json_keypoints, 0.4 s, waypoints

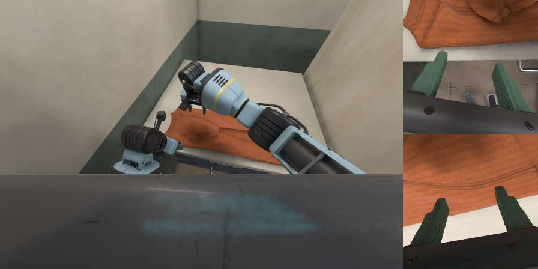R 568 21 248, 19 -6 -98, 27 96 -1, 60. L 386 113 236, 45 -22 -86, -43 -90 0, 59. Base. Head 0 54. Camera 90 0 715, 58 0 -81, 0 -100 0
{"right": {"points": [544.7, 28.2, 365.2, 557.4, -17.8, 248.0, 578.7, 59.5, 247.4]}, "left": {"points": [331.4, 140.2, 339.6, 368.8, 78.1, 236.2, 402.9, 148.9, 236.0]}, "base": [0.0, 0.0, 0.000], "head": [-0.001, 0.950]}

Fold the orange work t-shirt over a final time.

{"right": {"points": [547.6, 28.0, 363.5, 559.9, -17.9, 246.3, 581.2, 59.3, 245.6]}, "left": {"points": [334.4, 139.9, 338.7, 371.4, 77.9, 235.1, 405.6, 148.8, 234.7]}, "base": [89.4, -32.1, 0.189], "head": [0.001, 0.950]}
